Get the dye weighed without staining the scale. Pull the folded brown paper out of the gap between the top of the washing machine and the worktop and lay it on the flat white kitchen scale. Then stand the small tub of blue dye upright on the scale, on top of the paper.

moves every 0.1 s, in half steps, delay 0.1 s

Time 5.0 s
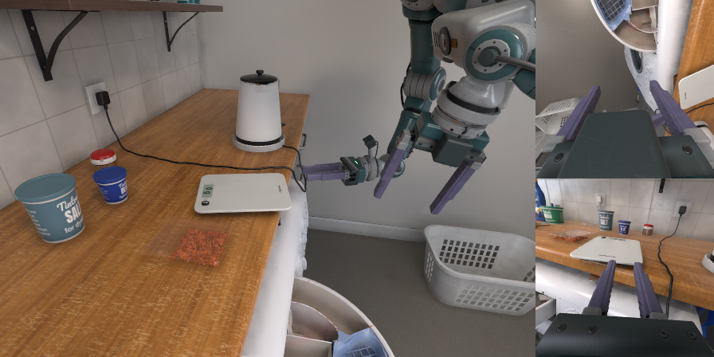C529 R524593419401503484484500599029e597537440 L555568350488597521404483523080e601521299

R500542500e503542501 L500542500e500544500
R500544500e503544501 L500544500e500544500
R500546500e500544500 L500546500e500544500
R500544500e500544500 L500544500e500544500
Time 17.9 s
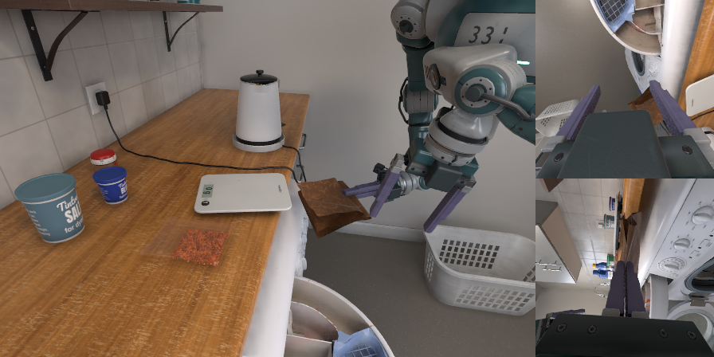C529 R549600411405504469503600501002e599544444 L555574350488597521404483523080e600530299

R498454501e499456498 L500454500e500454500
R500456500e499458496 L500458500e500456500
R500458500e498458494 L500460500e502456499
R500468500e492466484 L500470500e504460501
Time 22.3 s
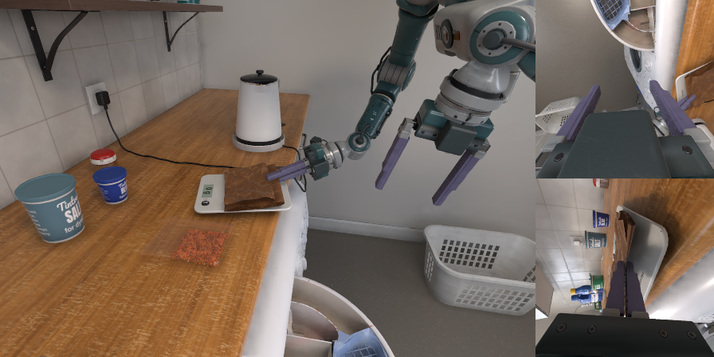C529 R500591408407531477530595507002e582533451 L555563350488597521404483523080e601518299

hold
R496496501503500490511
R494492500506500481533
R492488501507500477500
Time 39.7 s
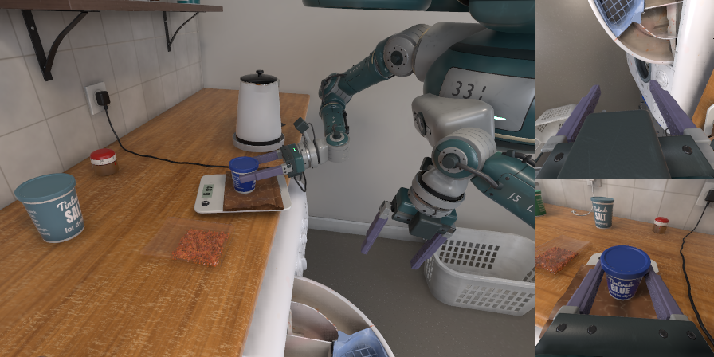C529 R483584405404523488488500599060e548548463 L555597350488597521404483523080e601552299

hold
hold
hold
hold
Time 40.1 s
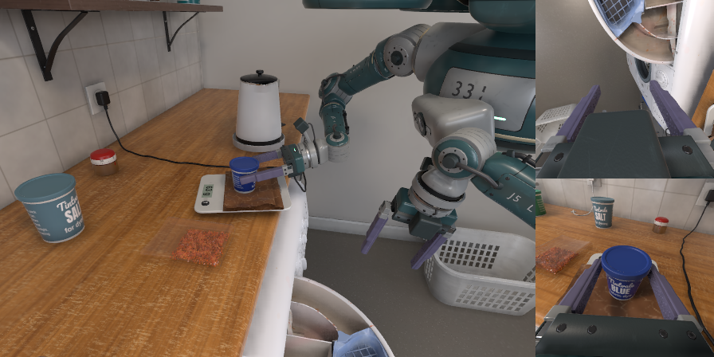C529 R483584405404523488488500599076e548548463 L555597350488597521404483523080e601552299

hold
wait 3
R515500501
R530500502
R542500505
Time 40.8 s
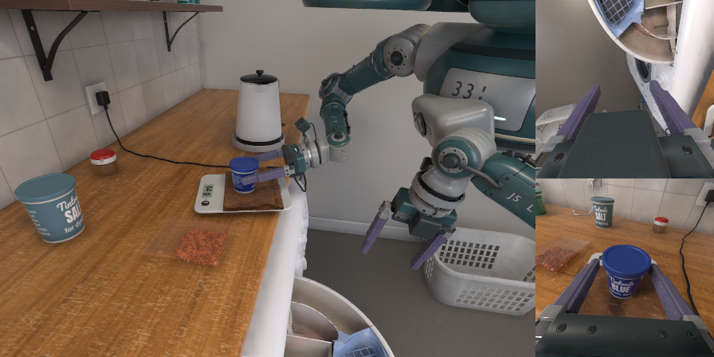C529 R486584405404523488487500599080e548548463 L555597350488597521404483523080e601552299

R544500506
R547500507
R546500505
R542500505
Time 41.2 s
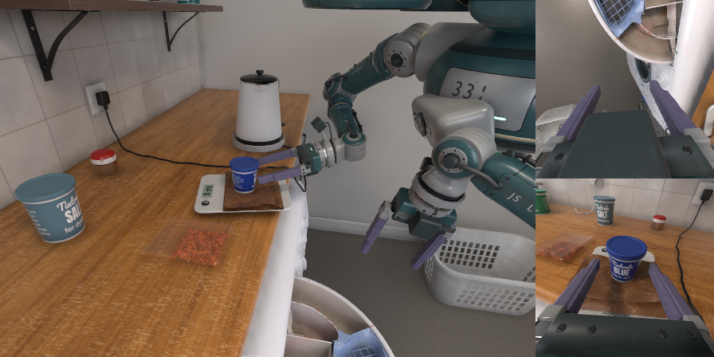C529 R494583406404524488487500599080e551548465 L555597350488597521404483523080e601552299

R533500504
R520500502
hold
hold
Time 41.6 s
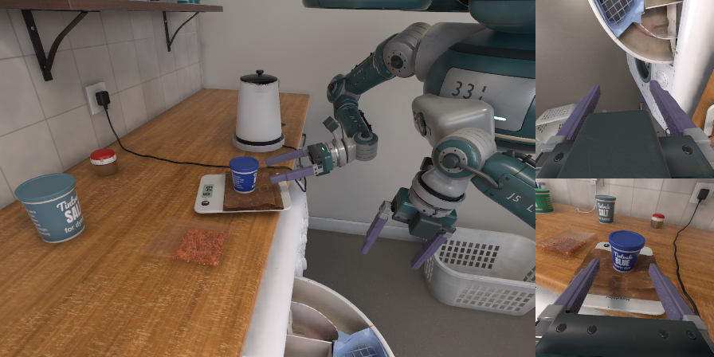C529 R500583407404524488487500599080e554549466 L555597350488597521404483523080e601552299

hold
R498496501 L500496500
R498484501e497484499 L500484500e500484500
R500468500e497466499 L500466500e500466500
R500452500e497454499 L500452500e500454500
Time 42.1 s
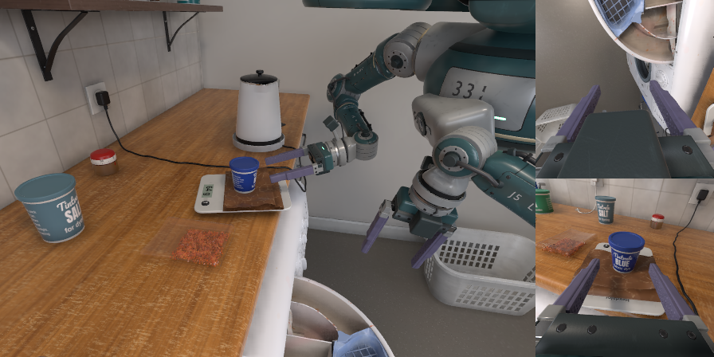C529 R500581407404523488488500599080e553546466 L555595350488597521404483523080e601549299

R500444500e496450501 L500444500e497452499
R500448500e498454501 L500448500e497454499
R500456500e500458500 L498454501e498456501
R500462500e502460499 L500462500e500460500
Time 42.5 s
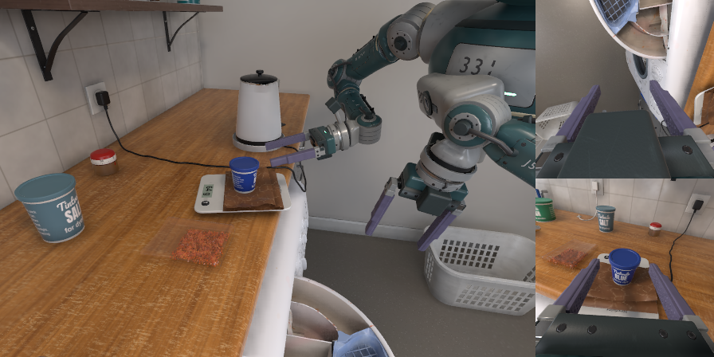C529 R500571407404524488488500599080e553538466 L555585350487597521404483523080e600541299

R500462500e502460499 L500462500e502460499
R500470500e503464497 L499470498e504462501
R500486500e503478497 Le504476501
L500496500
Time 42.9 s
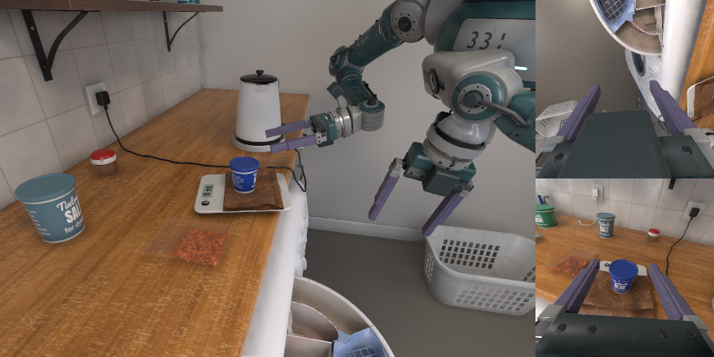C529 R500564407404523488488500599080e553530466 L555578350488597521404483523080e600533299

hold
hold
R500498500
hold
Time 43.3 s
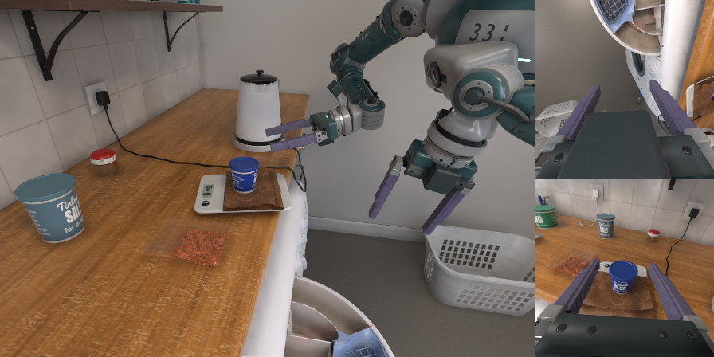C529 R500564407404523488488500599080e554529466 L555577350488597521404483523080e601532299

hold
hold
hold
hold
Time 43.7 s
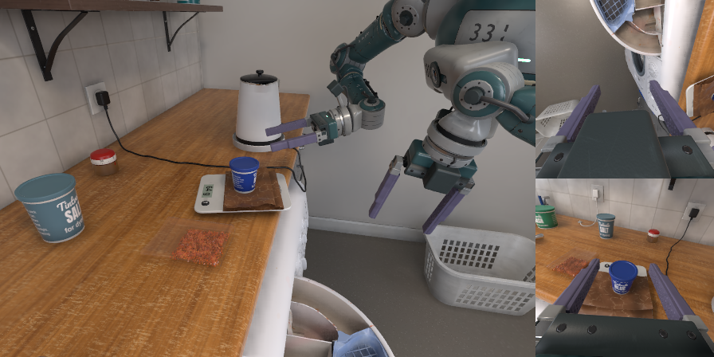C529 R500564407404523488488500599080e554529466 L555577350488597521404483523080e601532299

hold
hold
hold
hold
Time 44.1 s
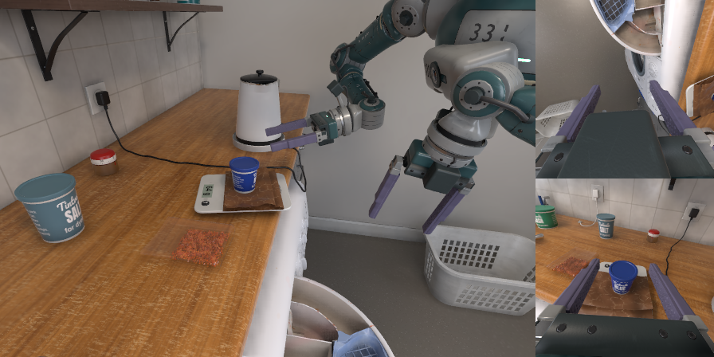C529 R500564407404523488488500599080e554529466 L555577350488597521404483523080e601532299

done
